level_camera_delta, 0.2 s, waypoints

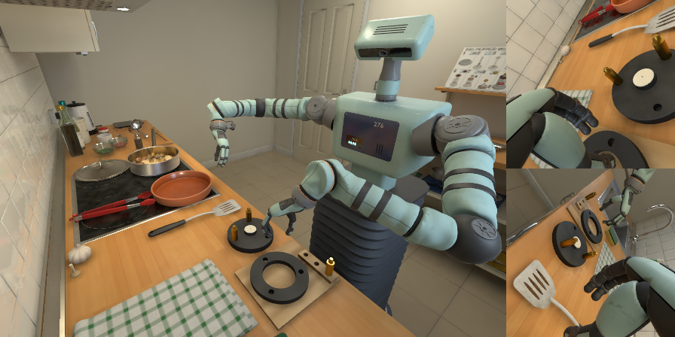R -132 367 819, -28 95 -13, 43 0 -90, 44, tips 12 11 104, 18 68 105, 4 67 105. L 67 435 502, -1 100 0, 100 1 1, 35, tips 12 -16 104, 17 -63 105, 3 -63 105. Base. Camera 1437, 0 44 90, 100 1 0

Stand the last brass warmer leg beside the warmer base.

R500500500500500500501t500500500i500500500m500500500 L547500476500500499499t500500500i500500500m500501500 B500500500
